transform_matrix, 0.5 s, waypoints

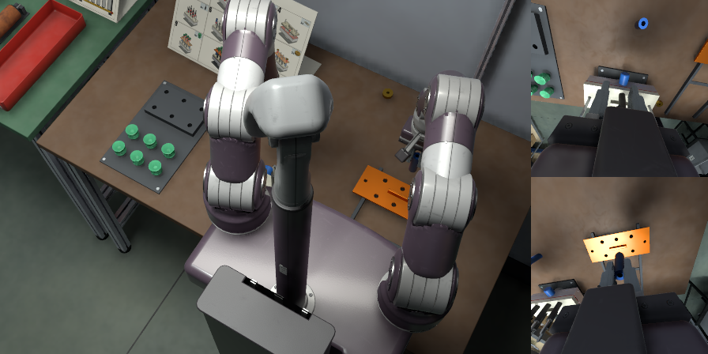R 440 -54 197, 0 -1 -100, 0 -100 1, 18. L 324 294 182, -1 0 -100, 0 -100 0, 36. Base. Camera -373 -176 1573, 38 26 -89, 51 -86 -3
right matrix: 1.000 0.001 0.003 0.440 0.001 -1.000 -0.005 -0.054 0.003 0.005 -1.000 0.197; gripper: 0.018
left matrix: 1.000 -0.002 -0.015 0.324 -0.002 -1.000 -0.003 0.294 -0.015 0.003 -1.000 0.182; gripper: 0.036
base: 0.000 0.000 0.000

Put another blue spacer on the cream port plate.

right matrix: 1.000 0.010 -0.009 0.373 0.010 -1.000 -0.007 -0.003 -0.009 0.006 -1.000 0.259; gripper: 0.000
left matrix: 1.000 -0.003 -0.003 0.433 -0.003 -1.000 -0.007 0.263 -0.003 0.007 -1.000 0.083
